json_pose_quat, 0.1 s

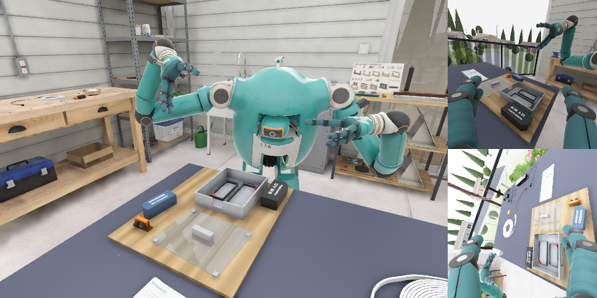R 408 -323 339, 77 41 -49, -12 -66 -74, 126, tips 0 -75 146, 12 74 147, -12 74 147. L 413 86 231, 19 -98 -7, -98 -20 5, 126, tips 0 75 145, 12 -74 147, -12 -74 147. Camera 1139 -125 454, -92 -9 -37, -9 100 0
{"right": {"position": [0.408, -0.323, 0.339], "rotation": [0.348, -0.832, 0.225, -0.369], "gripper": 0.126, "thumb": [0.000, -0.075, 0.146], "index": [0.012, 0.074, 0.147], "middle": [-0.012, 0.074, 0.147]}, "left": {"position": [0.413, 0.086, 0.231], "rotation": [0.446, 0.577, -0.450, 0.515], "gripper": 0.126, "thumb": [0.000, 0.075, 0.145], "index": [0.012, -0.074, 0.147], "middle": [-0.012, -0.074, 0.147]}}

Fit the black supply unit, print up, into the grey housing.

{"right": {"position": [0.433, -0.303, 0.302], "rotation": [0.398, -0.815, 0.339, -0.251]}}
